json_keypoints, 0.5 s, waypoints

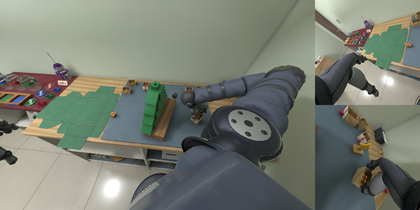R 219 -489 74, -33 1 -94, 3 -100 -2, 52, tips 15 13 124, 24 81 125, 6 81 125, -10 41 57, -21 41 52. L 459 180 332, 0 0 -100, -100 0 0, 96, tips 15 12 123, 21 -106 124, 4 -106 125, -13 -107 122, -28 -104 102. Base. Head -42 50. Camera 107 -51 622, 48 -43 -76, -67 -74 0
{"right": {"points": [258.7, -490.3, 187.0, 217.6, -452.6, 74.8, 219.8, -525.0, 73.0], "thumb": [14.9, 13.1, 124.4], "index": [24.1, 80.5, 125.5], "middle": [6.2, 80.7, 125.4], "ring": [-9.6, 41.3, 56.8], "little": [-21.3, 40.6, 51.7]}, "left": {"points": [459.4, 180.2, 452.0, 401.3, 180.1, 332.1, 517.3, 180.2, 332.0], "thumb": [15.1, 12.0, 123.1], "index": [21.1, -105.7, 124.2], "middle": [4.0, -106.2, 125.3], "ring": [-12.5, -106.9, 121.5], "little": [-28.1, -104.4, 102.2]}, "base": [0.0, 0.0, 0.000], "head": [-0.730, 0.871]}

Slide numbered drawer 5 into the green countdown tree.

{"right": {"points": [254.1, -468.4, 176.0, 207.7, -447.0, 63.7, 219.5, -503.0, 62.7], "thumb": [16.1, 37.1, 120.3], "index": [23.1, 68.3, 124.2], "middle": [5.6, 69.6, 123.1], "ring": [-10.1, 43.6, 55.6], "little": [-21.2, 41.5, 50.8]}, "left": {"points": [459.7, 179.9, 451.9, 401.6, 179.8, 332.0, 517.6, 179.9, 331.9]}}
